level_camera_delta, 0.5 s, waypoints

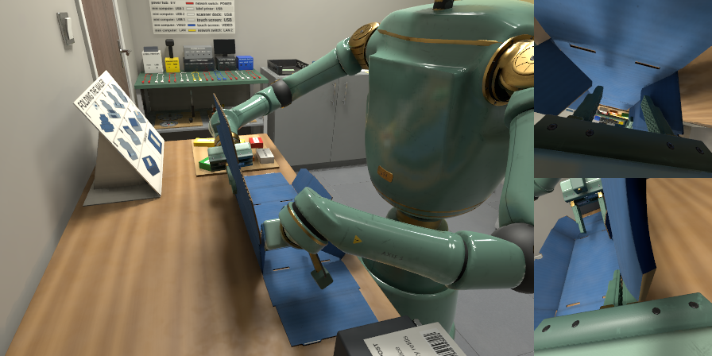R -70 399 704, 23 49 -84, -97 8 -22, 3. L 42 411 523, -11 71 70, -98 5 -21, 64. Base. Camera 1258, 0 47 88, 100 -1 0

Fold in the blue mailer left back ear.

R499503500501500501497 L515495442497500501444 B500500500
